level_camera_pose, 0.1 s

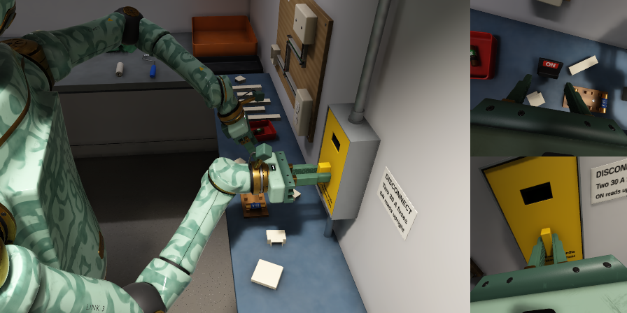R 188 499 589, 99 0 10, 10 1 -99, 15. L 62 620 841, 49 87 3, 8 -1 -100, 66. Base. Camera 700, 1 61 79, 100 -1 0
R547625397599500510510501401015 L515655460549587503508499400066 B500500500

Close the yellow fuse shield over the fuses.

R546625397599499510510501401000 L516655460549587503508499400066 B501500500
